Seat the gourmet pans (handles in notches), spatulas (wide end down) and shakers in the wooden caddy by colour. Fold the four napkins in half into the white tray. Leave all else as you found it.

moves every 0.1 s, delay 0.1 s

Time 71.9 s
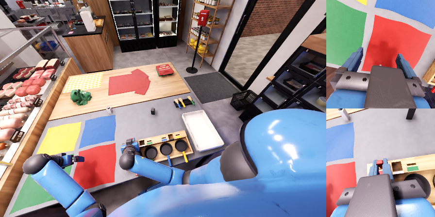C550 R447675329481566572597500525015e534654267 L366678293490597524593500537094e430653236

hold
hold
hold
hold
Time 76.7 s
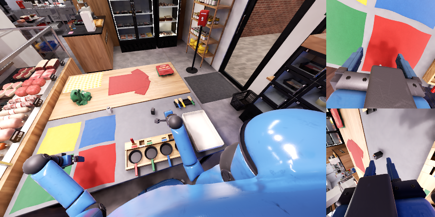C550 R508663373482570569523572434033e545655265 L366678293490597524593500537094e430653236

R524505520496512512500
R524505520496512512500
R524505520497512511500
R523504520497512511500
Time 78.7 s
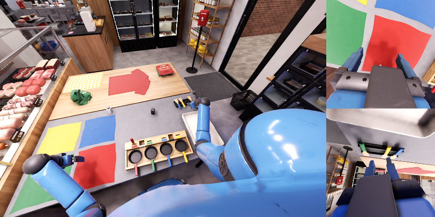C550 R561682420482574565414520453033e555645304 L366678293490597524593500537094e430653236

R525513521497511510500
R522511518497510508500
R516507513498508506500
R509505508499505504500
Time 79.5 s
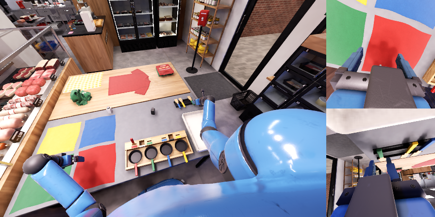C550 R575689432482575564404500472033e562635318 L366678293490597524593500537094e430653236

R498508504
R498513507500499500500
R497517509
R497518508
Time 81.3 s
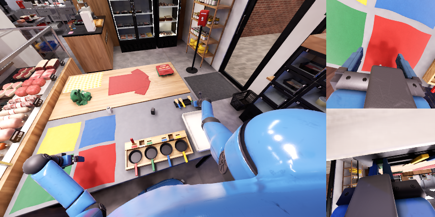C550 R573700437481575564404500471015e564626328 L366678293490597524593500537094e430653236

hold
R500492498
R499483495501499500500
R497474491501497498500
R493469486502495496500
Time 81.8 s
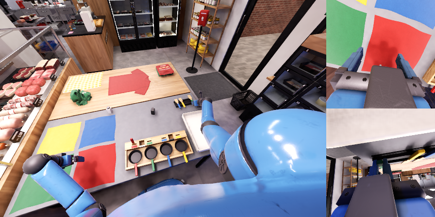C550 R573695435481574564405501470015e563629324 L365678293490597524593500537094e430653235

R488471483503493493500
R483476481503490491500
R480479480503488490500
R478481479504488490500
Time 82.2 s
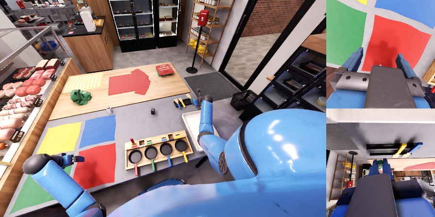C550 R567683428481574565410513459015e559639313 L366678293490597524593500537094e430653236

R478482479504488489500
R478482479504487489500
R478482479504487489500
R478483479504488489500
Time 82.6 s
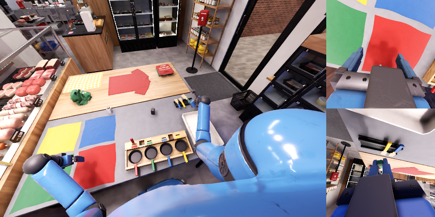C550 R558675418481573566423530445015e554646303 L366678293490597524593500537094e430653236

R478484480504488489500
R479486480504487489500
R480488481504487489500
R482490482504488489500
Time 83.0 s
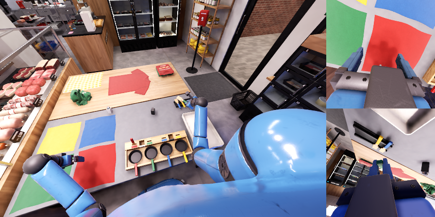C550 R548669409481572567441546434015e550649295 L366678293490597524593500537094e430653236

R482491483504488489500
R482492483503488488500
R482493482503488488500
R482493483504488489500
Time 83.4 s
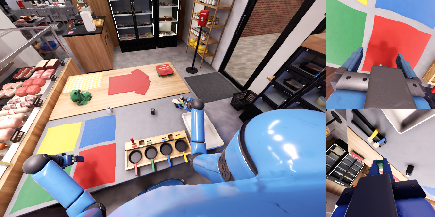C550 R540665401482571568463559428015e547652288 L365678293490597524593500537094e430653236

R482492483504488489500
R482492483504488488500
R482492483504488488500
R483493482503488489500
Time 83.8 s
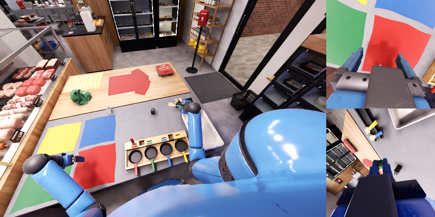C550 R532661393482570569488568428015e545653281 L366678293490597524593500537094e430653236

R483493483503488489500
R482493483504489488500
R482492483504488488500
R482492482504488489500
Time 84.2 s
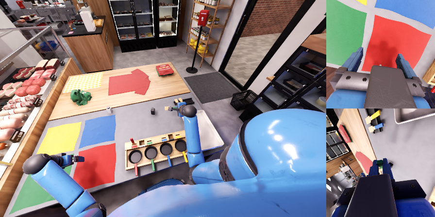C550 R525658386483570570513572432015e544654275 L366678293490597524593500537094e430653236

R482493482504488489500
R482493483503488488500
R482493483503488488500
R482494483504488489500
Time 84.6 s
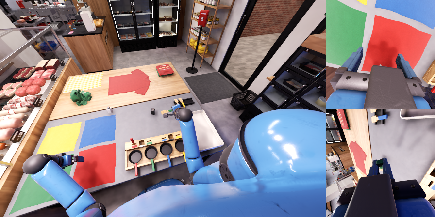C550 R517655378482569570538571441015e544655270 L366678293490597524593500537094e430653236

R482496482504488489500
R482497482504489488500
R481499482504489488500
R481501481503488488500
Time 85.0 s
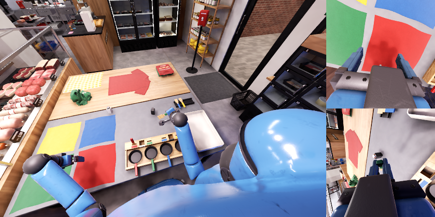C550 R509653370482567572560565454015e545655265 L366678293490597524593500537094e430653236

R481501481503488488500
R481501481503489488500
R481502481504489488500
R480502481504488488500
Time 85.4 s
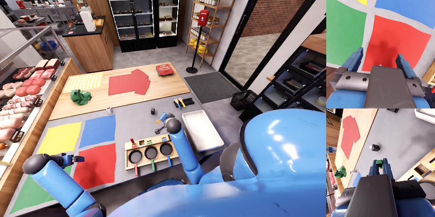C550 R500654361482567572578554469015e548655261 L366678293490597524593500537094e430653236

R480502481503488488500
R480502481503489488500
R481502482504489488500
R481502482504488488500
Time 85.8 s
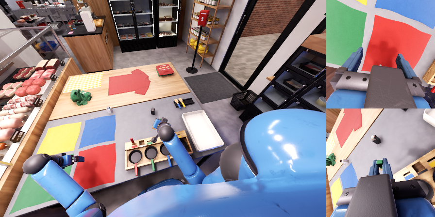C550 R492655353482566573591539487015e550654259 L366678293490597524593500537094e430653236

R481501481503488488500
R480501481503489488500
R480502481503489488500
R481503482503489488500
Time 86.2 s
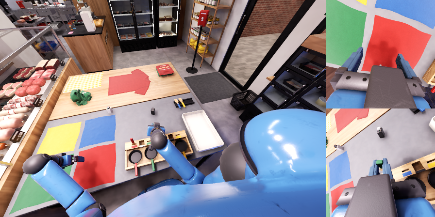C550 R482656344481566573598519507015e551654260 L365678293490597524593500537094e430653236

R482505483503489489500
R484508484503490490500
R488513488502493493500
R492517492501495495500
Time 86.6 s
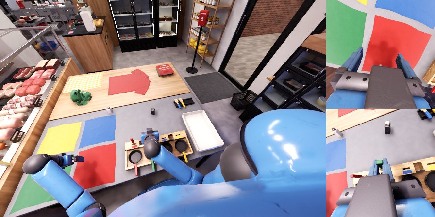C550 R476659337481565573598505521015e551654261 L366678293490597524593500537094e430653236

R495515496501497497500
R498511498
R499506499500499500500
hold
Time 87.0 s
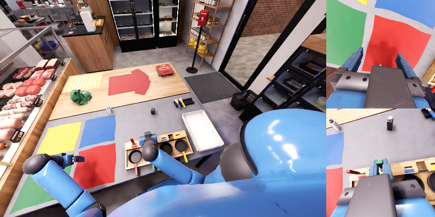C550 R474665336481565573597501525015e553654261 L366678293490597524593500537094e430653236

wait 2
R501500499
R501502499
R500504499
R500505500
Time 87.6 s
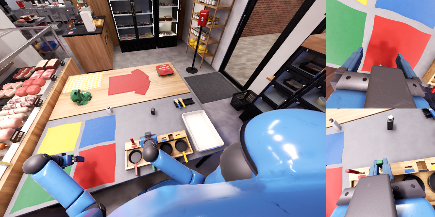C550 R474665335480565573597501525015e554654260 L366678293490597524593500537094e430653236

R500505500
R500505500
R500505500
R500505500
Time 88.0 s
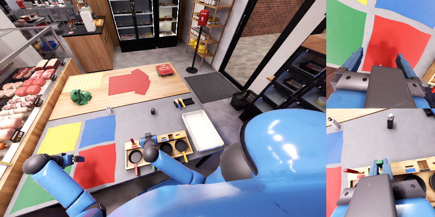C550 R474668335480565573597501525015e554654260 L366678293490597524593500537094e430653236

R500505500
R500505500
R500505500
R501505500
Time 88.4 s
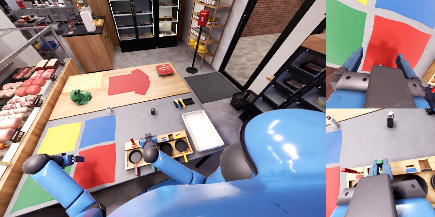C550 R474670335480565573597501525015e555654260 L366678293490597524593500537094e430653236

R501505500
R500505500
R500505499
R500505499
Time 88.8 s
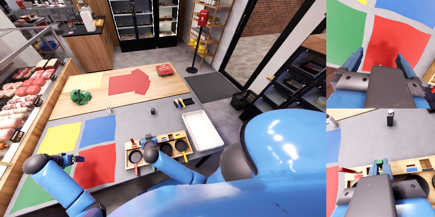C550 R474672335480565573597501525015e556654259 L366678293490597524593500537094e430653236

R500505500
R500505500
R500505500
R500503500
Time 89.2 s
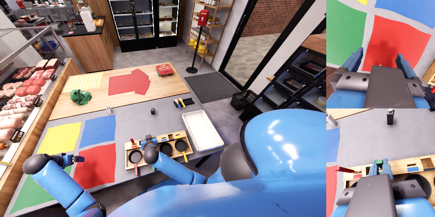C550 R474675335480565573597501525015e556654259 L366678293490597524593500537094e430653236

R500500500
hold
hold
hold
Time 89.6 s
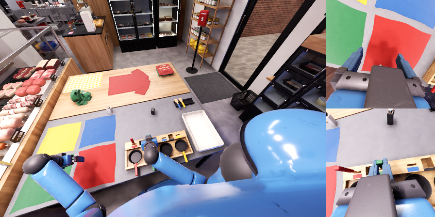C550 R474675335480565573597501525015e556654259 L366678293490597524593500537094e430653236

hold
hold
R500500500500500500518
hold
hold
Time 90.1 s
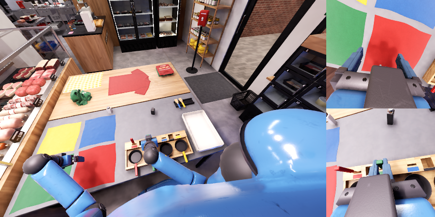C550 R474675335480565573597501525015e556654259 L366678293490597524593500537094e430653236

hold
hold
hold
hold
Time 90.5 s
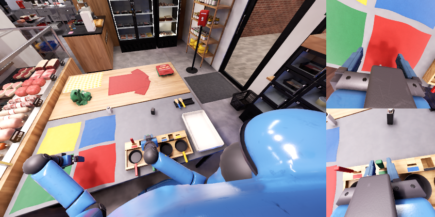C550 R474675335480565573597501525033e556654259 L366678293490597524593500537094e430653236

hold
hold
hold
hold
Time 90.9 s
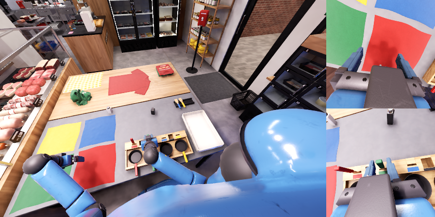C550 R474675335480565573597501525033e556654259 L366678293490597524593500537094e430653236

hold
hold
hold
hold
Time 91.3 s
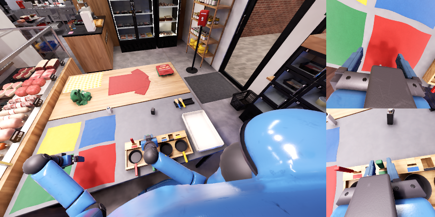C550 R474675335480565573597501525033e556654259 L366678293490597524593500537094e430653236

R502493496
R504485491
R506479487499502502500
R508477488499504504500
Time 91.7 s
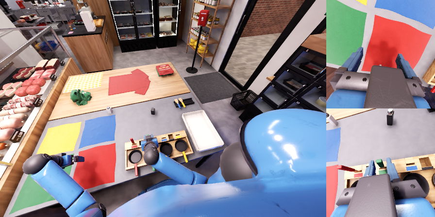C550 R475672333480565573597501525033e557654259 L366678293490597524593500537094e430653236

R510482497498507507500
R511489507497509509500
R512494514497510511500
R512496517497511512500
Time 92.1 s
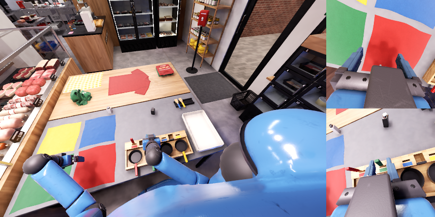C550 R479664332481566573598512515033e558654259 L365678293490597524593500537094e430653236

R512497517496512512500
R512497517496512512500
R512497518497512513500
R512497518497512513500
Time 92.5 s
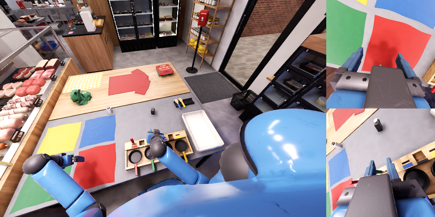C550 R484663339481566572595530497033e557654257 L366678293490597524593500537094e430653236

R513497518496512512500
R513496518496511512500
R512496517497511512500
R512497517497512512500
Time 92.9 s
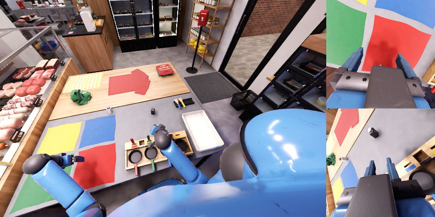C550 R490661348481567572586547478033e555654256 L366678293490597524593500537094e430653236

R512498517496512512500
R512497517496512513500
R512497518497512513500
R512498518497512512500
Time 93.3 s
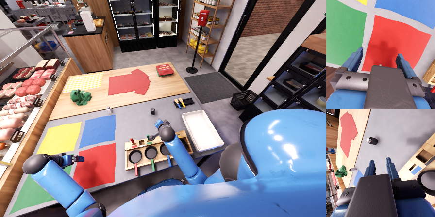C550 R495660355482568571570560461033e551654257 L366678293490597524593500537094e430653236

R512500517496512512500
R512502517496512512500
R512503517496512512500
R512504517497512512500
